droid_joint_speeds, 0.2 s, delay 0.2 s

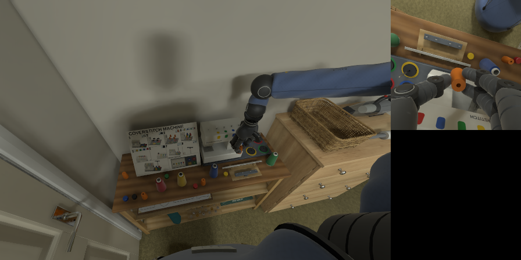R joints 103 64 -116 128 -75 -4 51, 562 -373 244, 0 1 -100, -19 98 1, 16, tips 0 -18 176, 15 19 177, -15 20 178. Torso joints 822. Base. Camera 134 -27 880, 69 -15 -71, -22 -98 0

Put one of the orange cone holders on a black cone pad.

[0.14, 0.19, -0.03, -0.48, -0.13, 0.16, -0.48, 0.99, 0.000, 0.000, 0.000, 0.000, 0.000, 0.000, 0.000, 0.000, 0.000, -0.007, 0.000, 0.000, 0.00]
